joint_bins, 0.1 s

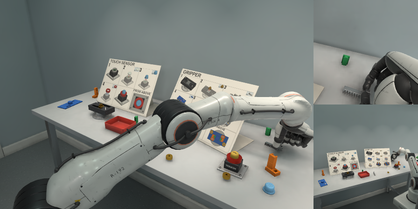R joints 37 58 41 11 51 -31, 811 -443 15, 16 18 -97, 88 -47 6, 0, tips 24 52 155, 27 77 157, 9 62 97, -14 57 87, -30 56 79. Torso joints 339. Base. Camera -119 -393 521, 80 47 -37, 50 -87 -1

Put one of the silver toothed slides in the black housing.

128 124 132 128 126 128 0 128 128 128 128 128 128 128 128 126 127 129 127 128 128 127 128 128 128 128
